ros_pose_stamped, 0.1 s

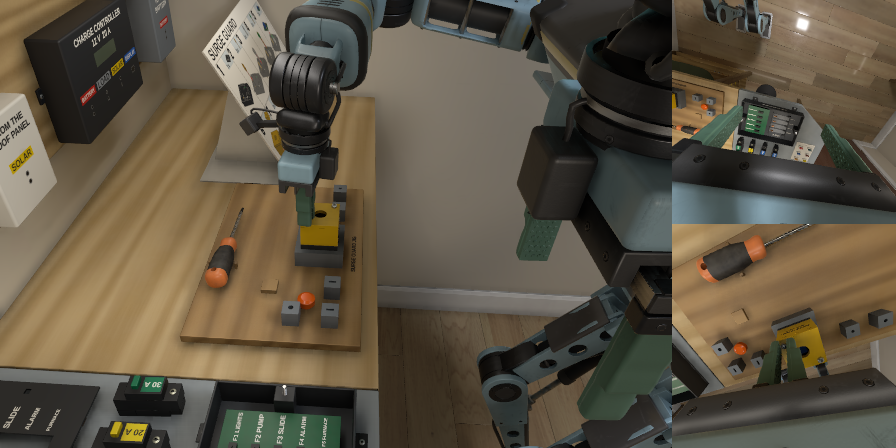R 508 -58 107, 0 0 -100, -19 -98 0, 9. L 327 350 351, 0 0 -100, 0 100 0, 110. Base. Camera 468 561 578, -1 -79 -62, -100 -1 2
right_pose: {position: {x: 0.5084, y: -0.0579, z: 0.1073}, orientation: {x: -0.996, y: 0.093, z: 0.001, w: 0.000}}
right_gripper: {position: 0.0092}
left_pose: {position: {x: 0.3273, y: 0.3505, z: 0.3514}, orientation: {x: 0.000, y: 1.000, z: 0.000, w: 0.000}}
left_gripper: {position: 0.1100}
base: {forward: 0.0000, left: 0.0000, turn_left: 0.000}

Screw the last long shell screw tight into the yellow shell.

right_pose: {position: {x: 0.5083, y: -0.0579, z: 0.1067}, orientation: {x: -0.945, y: 0.327, z: 0.001, w: 0.000}}
right_gripper: {position: 0.0000}
left_pose: {position: {x: 0.3272, y: 0.3505, z: 0.3512}, orientation: {x: 0.000, y: 1.000, z: 0.000, w: 0.000}}
base: {forward: -0.0001, left: -0.0001, turn_left: 0.000}
